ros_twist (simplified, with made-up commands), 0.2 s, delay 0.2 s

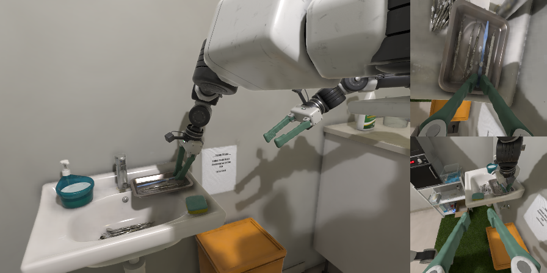R 597 95 987, 0 87 -50, 100 0 0, 45. L 781 373 831, 21 30 -93, 97 7 24, 7. Camera -89 581 1236, 90 -33 -28, -35 -94 -2

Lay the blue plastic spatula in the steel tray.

right_twist: {linear: {x: 0.000, y: 0.001, z: 0.000}, angular: {x: 0.00, y: 0.00, z: 0.00}}
right_gripper: {position: 0.045}
left_twist: {linear: {x: 0.000, y: 0.001, z: 0.000}, angular: {x: 0.00, y: 0.00, z: 0.00}}
left_gripper: {position: 0.007}
